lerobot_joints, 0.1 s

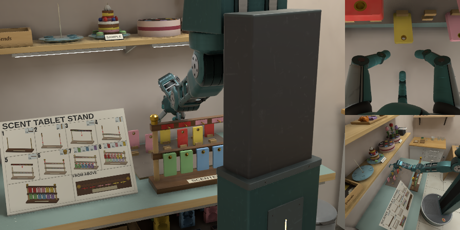R joints 20 57 40 -28 -68 -50, 759 -274 139, 77 -10 -63, 46 77 44, 63, tips 0 -40 152, 35 20 153, -34 20 152. Torso joints 624. Base. Camera -776 693 667, 80 -52 -28, -55 -83 -3
{"j1.pos": 20.2, "j2.pos": 56.7, "j3.pos": 40.1, "j4.pos": -28.0, "j5.pos": -67.6, "j6.pos": -49.6, "grip.pos": 43, "thumb_x.pos": 0.0, "thumb_y.pos": -40.2, "thumb_z.pos": 152.2, "index_x.pos": 35.0, "index_y.pos": 20.2, "index_z.pos": 152.8, "middle_x.pos": -34.1, "middle_y.pos": 19.7, "middle_z.pos": 152.0, "t1.pos": 623.9, "forward.pos": 0.0, "left.pos": 0.0, "turn_left.pos": 0.0}

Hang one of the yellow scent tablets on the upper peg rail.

{"j1.pos": 18.0, "j2.pos": 57.7, "j3.pos": 32.2, "j4.pos": -35.4, "j5.pos": -62.0, "j6.pos": -41.2, "grip.pos": 43, "thumb_x.pos": 0.0, "thumb_y.pos": -39.8, "thumb_z.pos": 152.2, "index_x.pos": 35.3, "index_y.pos": 20.7, "index_z.pos": 152.8, "middle_x.pos": -33.7, "middle_y.pos": 19.5, "middle_z.pos": 151.8, "t1.pos": 623.9, "forward.pos": 0.0, "left.pos": 0.0, "turn_left.pos": 0.0}
